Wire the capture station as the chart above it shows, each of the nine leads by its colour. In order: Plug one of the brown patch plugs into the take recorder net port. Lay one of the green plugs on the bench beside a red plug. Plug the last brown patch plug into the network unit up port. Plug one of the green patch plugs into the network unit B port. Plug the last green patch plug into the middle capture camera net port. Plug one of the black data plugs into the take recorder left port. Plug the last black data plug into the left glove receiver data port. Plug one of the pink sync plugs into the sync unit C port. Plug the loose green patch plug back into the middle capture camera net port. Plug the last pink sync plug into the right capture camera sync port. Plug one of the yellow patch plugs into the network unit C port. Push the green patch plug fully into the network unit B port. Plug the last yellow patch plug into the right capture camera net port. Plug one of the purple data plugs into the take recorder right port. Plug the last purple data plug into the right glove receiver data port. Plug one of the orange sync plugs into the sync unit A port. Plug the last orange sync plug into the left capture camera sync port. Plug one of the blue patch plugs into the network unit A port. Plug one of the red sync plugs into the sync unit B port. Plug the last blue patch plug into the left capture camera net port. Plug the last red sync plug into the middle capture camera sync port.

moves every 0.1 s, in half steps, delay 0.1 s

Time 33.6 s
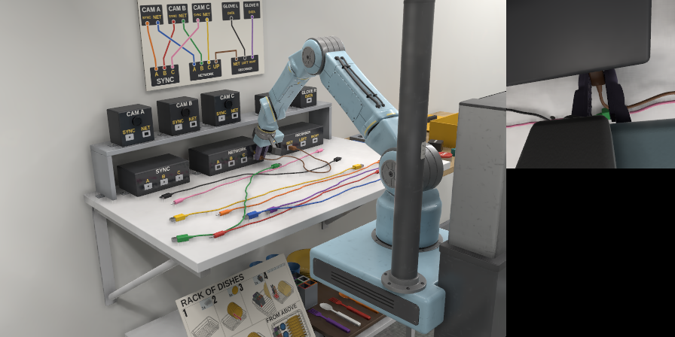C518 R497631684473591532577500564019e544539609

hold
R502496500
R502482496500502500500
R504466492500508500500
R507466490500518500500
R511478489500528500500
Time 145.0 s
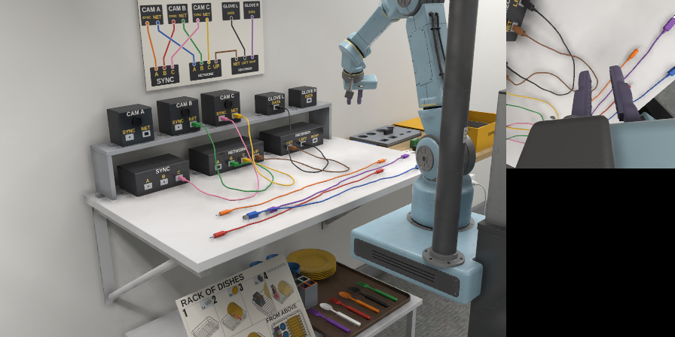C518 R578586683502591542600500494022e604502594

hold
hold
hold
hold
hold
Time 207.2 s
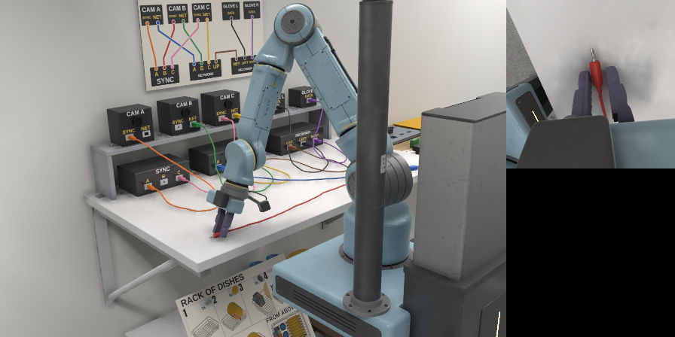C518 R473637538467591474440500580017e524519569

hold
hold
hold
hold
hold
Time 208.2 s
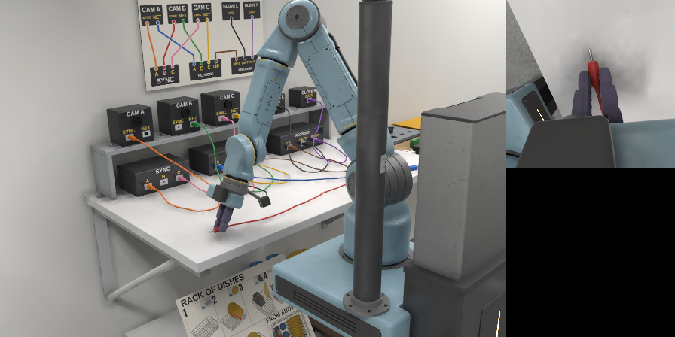C518 R472633538466591476443500582010e526516566

R491456517500534500500
R487462525500536500500
R482478537500536500500
R477494547502536500500
R475506552502536500500
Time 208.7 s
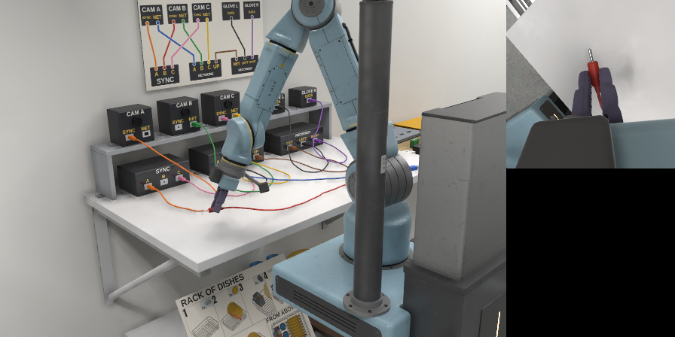C518 R469623546459591489474500597010e533507553

R475508554500536500500
R475508556500536500500
R475508556502536500500
R475508556502536500500
R475508556500536500500
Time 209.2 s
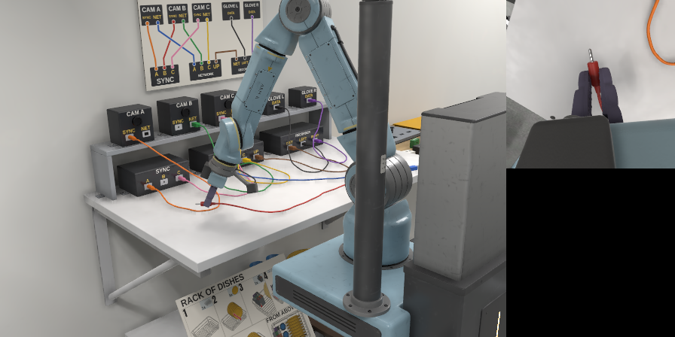C518 R462625561458591503508500600010e526509551

R475508556500538500500
R477508553502536500500
R475508556502536500500
R475510556500538500500
R477510553500536500500e441522455
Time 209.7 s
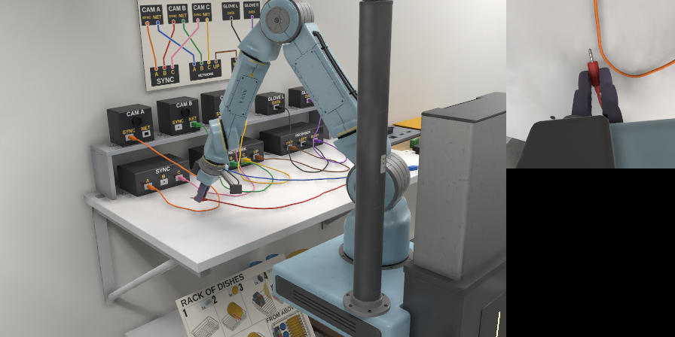C518 R456627576462591518542500591010e516512546

R477508555500536498500e437528450
R473508558502538500500e433536452
R470510564502536500500e429544458
R458508573502532500500e426556470
R449508583500526500500e427566488
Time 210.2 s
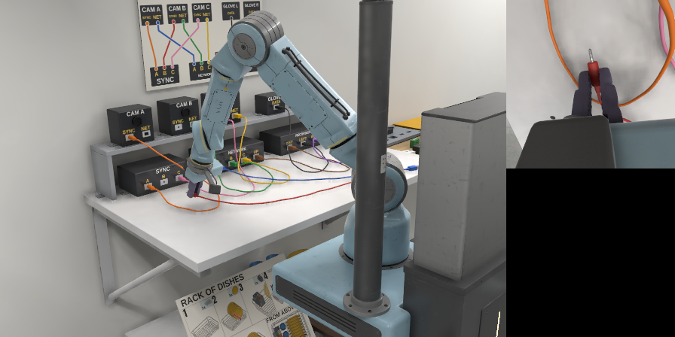C518 R448630593470591529570500571010e498521535

R443508586500516500500
R443506580
R450502567
R459502553
R468500538
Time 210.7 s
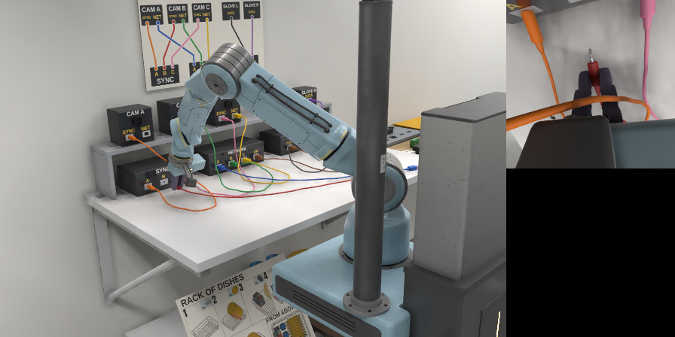C518 R434631614473591532577500564010e483538538

R474500530
R485500517
hold
hold
hold
hold
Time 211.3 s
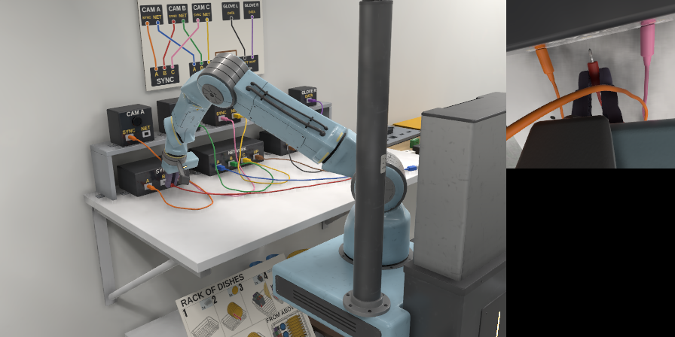C518 R430631619473591532577500564010e480544542

R500500502
R498502506
R496502506
R496502506
R496500506
R494500508
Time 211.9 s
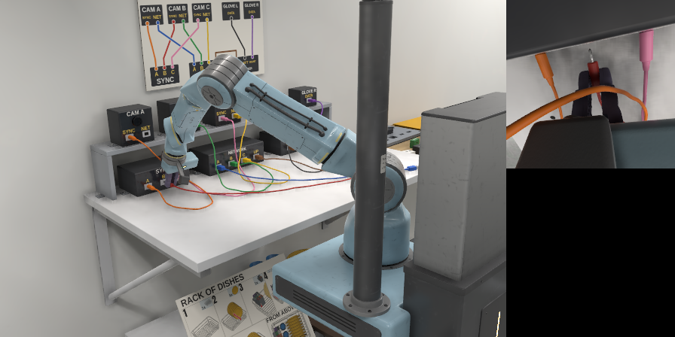C518 R429632621473591532577500564010e480545543

R492498508
R492500508
R494500506
R494500508
R493500510
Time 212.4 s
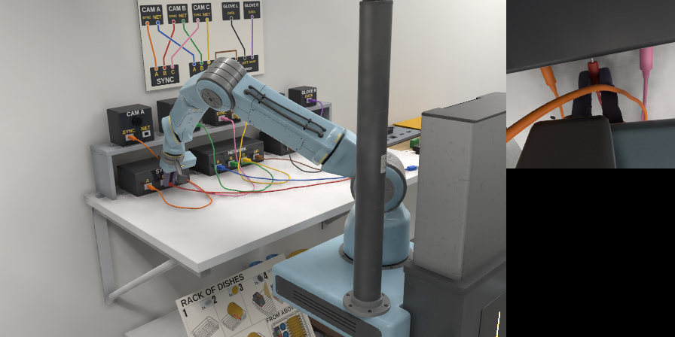C518 R428631622473591532577500564010e479546544

R491500513
R493500510
R491500513
R489500515
R487500517
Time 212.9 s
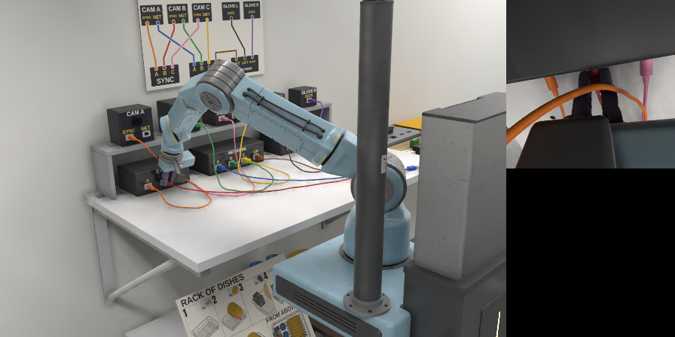C518 R426631624473591532577500564010e478548545

hold
hold
R494500508
R498500504504500502512
R500500502
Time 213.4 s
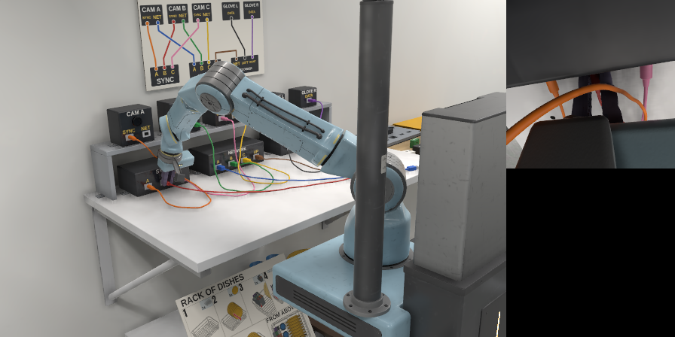C518 R426631624473591532577500564010e478549546

hold
hold
R502496502500500500500
R502480498
R507460490500502500500
